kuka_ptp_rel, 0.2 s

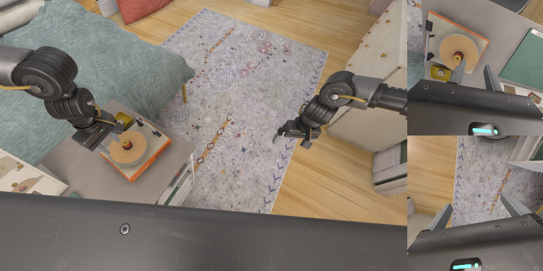R joints 78 44 -102 100 -70 -12 145, 482 -299 136, 1 -1 -100, 0 100 -1, 110. L joints 101 53 -117 137 -74 -8 -121, 360 356 229, -1 0 -100, -93 37 0, 42. Torso joints 854. Base. Camera 117 37 756, 51 2 -86, 8 -100 2

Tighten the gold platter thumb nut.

END
